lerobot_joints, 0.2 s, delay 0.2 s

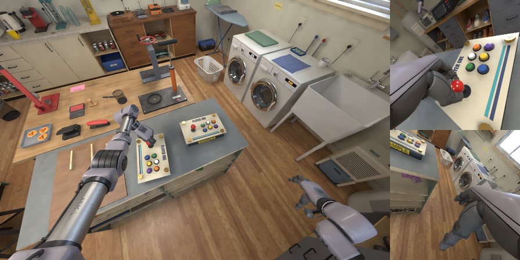R joints -30 65 126 28 -50 44, 399 -420 194, 0 0 -100, 100 0 0, 96, tips 15 -12 123, 26 105 124, 5 106 125, -16 106 122, -40 102 103. L joints 53 19 28 44 -100 -118, 549 383 107, 0 0 -100, 20 98 0, 27, tips 15 -25 124, 22 -68 126, 5 -66 125, -12 -43 56, -28 -40 50. Torso joints 775. Base. Head 11 57. Camera 228 14 855, 53 11 -84, 20 -98 0
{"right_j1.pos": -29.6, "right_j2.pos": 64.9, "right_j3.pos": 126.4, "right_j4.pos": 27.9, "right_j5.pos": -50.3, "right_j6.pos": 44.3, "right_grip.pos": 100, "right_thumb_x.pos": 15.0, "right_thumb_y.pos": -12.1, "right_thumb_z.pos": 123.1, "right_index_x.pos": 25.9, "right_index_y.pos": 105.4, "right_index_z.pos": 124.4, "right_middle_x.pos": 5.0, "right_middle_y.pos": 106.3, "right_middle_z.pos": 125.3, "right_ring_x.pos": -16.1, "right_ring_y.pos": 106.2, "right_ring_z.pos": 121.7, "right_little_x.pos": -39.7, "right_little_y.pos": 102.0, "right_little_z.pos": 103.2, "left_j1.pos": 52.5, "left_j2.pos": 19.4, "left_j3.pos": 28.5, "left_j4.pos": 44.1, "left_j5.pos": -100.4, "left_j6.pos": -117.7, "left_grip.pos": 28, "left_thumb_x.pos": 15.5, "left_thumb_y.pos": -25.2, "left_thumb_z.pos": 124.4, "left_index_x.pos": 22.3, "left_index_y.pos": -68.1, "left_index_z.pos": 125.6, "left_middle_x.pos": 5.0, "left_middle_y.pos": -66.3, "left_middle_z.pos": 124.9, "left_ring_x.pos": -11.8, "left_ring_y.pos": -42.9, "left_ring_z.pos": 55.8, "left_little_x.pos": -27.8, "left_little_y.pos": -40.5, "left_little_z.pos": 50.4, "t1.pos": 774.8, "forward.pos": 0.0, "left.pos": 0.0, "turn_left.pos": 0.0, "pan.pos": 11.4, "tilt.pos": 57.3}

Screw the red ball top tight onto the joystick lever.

{"right_j1.pos": -29.8, "right_j2.pos": 65.1, "right_j3.pos": 126.5, "right_j4.pos": 27.8, "right_j5.pos": -50.1, "right_j6.pos": 44.6, "right_grip.pos": 100, "right_thumb_x.pos": 15.0, "right_thumb_y.pos": -12.0, "right_thumb_z.pos": 123.1, "right_index_x.pos": 25.9, "right_index_y.pos": 105.4, "right_index_z.pos": 124.4, "right_middle_x.pos": 5.0, "right_middle_y.pos": 106.3, "right_middle_z.pos": 125.3, "right_ring_x.pos": -16.1, "right_ring_y.pos": 106.2, "right_ring_z.pos": 121.8, "right_little_x.pos": -39.7, "right_little_y.pos": 102.0, "right_little_z.pos": 103.2, "left_j1.pos": 42.3, "left_j2.pos": 21.9, "left_j3.pos": 47.1, "left_j4.pos": 52.0, "left_j5.pos": -99.5, "left_j6.pos": -100.7, "left_grip.pos": 31, "left_thumb_x.pos": 15.4, "left_thumb_y.pos": -23.5, "left_thumb_z.pos": 124.5, "left_index_x.pos": 22.4, "left_index_y.pos": -70.2, "left_index_z.pos": 125.9, "left_middle_x.pos": 5.0, "left_middle_y.pos": -68.2, "left_middle_z.pos": 125.2, "left_ring_x.pos": -11.7, "left_ring_y.pos": -43.0, "left_ring_z.pos": 55.8, "left_little_x.pos": -27.5, "left_little_y.pos": -40.1, "left_little_z.pos": 50.8, "t1.pos": 774.8, "forward.pos": 0.3, "left.pos": 0.0, "turn_left.pos": 0.0, "pan.pos": 11.3, "tilt.pos": 57.3}
